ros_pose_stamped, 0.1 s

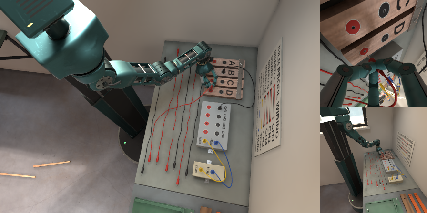R 259 426 80, 64 -22 -74, 72 -18 68, 1, tips 0 -2 149, 10 6 151, -10 6 150. Base. Camera 550 -42 1247, -33 15 -93, 70 70 -14
pose: {position: {x: 0.2592, y: 0.4257, z: 0.0800}, orientation: {x: 0.740, y: 0.567, z: 0.202, w: 0.302}}
gripper: {position: 0.0009}
thumb: {thumb_x: 0.0000, thumb_y: -0.0025, thumb_z: 0.1492}
index: {index_x: 0.0103, index_y: 0.0060, index_z: 0.1506}
middle: {middle_x: -0.0102, middle_y: 0.0059, middle_z: 0.1501}
base: {forward: 0.0000, left: 0.0000, turn_left: 0.000}

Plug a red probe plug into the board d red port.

pose: {position: {x: 0.2585, y: 0.4261, z: 0.0800}, orientation: {x: 0.739, y: 0.567, z: 0.202, w: 0.301}}
gripper: {position: 0.0279}
thumb: {thumb_x: 0.0000, thumb_y: 0.0115, thumb_z: 0.1400}
index: {index_x: -0.0244, index_y: -0.0139, index_z: 0.1176}
middle: {middle_x: 0.0235, middle_y: -0.0139, middle_z: 0.1181}
